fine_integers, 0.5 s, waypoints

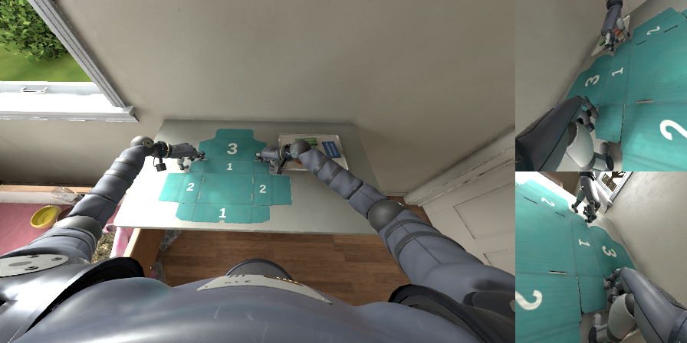R 571 5 849, 6 9 -99, 53 84 11, 30, tips 15 16 107, 16 78 107, 6 43 74, -10 40 66, -21 39 60. L 554 329 849, 6 -8 -99, -61 78 -10, 30, tips 15 -16 107, 16 -78 107, 6 -44 75, -10 -40 66, -22 -39 60. Base. Head 5 56. Camera 119 6 1482, 55 5 -83, 8 -100 0
57144,451,84942,8640,29867,1582,3010,1550,1576,10692,1594,7836,10746,620,4336,7430,-990,4033,6594,-2125,3922,5972,55404,32941,84931,-10094,29346,-1479,3041,1528,-1565,10694,1585,-7847,10738,620,-4365,7469,-1018,-4016,6563,-2163,-3915,5992,0,0,0,835,9839

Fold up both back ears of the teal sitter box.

57034,1579,85398,8648,29876,1633,3042,1648,1483,10690,1549,7834,10717,621,4338,7441,-995,4055,6657,-2094,3919,6026,55427,31793,85407,-10090,29367,-1539,3105,1629,-1472,10692,1541,-7834,10776,598,-4368,7506,-1023,-4018,6539,-2136,-3916,6008,2,0,0,851,9832
